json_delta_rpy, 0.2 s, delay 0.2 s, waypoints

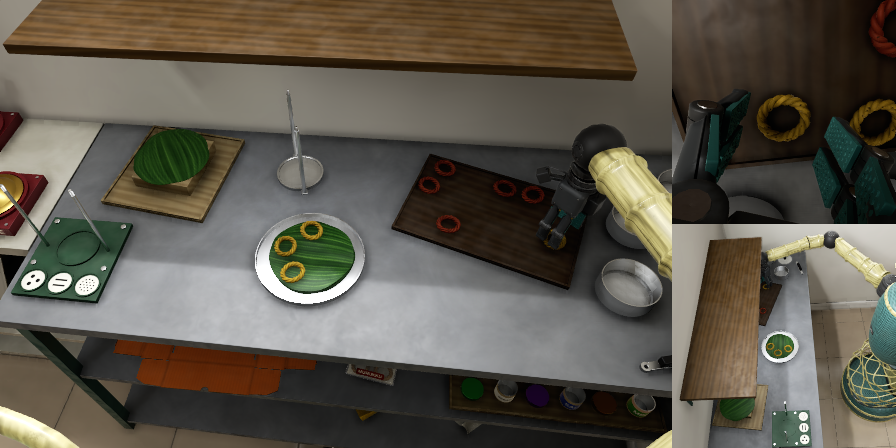R 847 -545 55, 1 1 -100, 73 -68 0, 68. Base. Camera 106 -189 958, 61 10 -78, 12 -99 -4

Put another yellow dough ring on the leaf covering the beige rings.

{"arm": {"position": {"x": 0.6, "y": -0.4, "z": -25.1}, "rotation": {"roll": 0.0, "pitch": 0.0, "yaw": -0.5}}, "base": {"forward": 0.0, "left": 0.0, "turn_left": -0.1}}
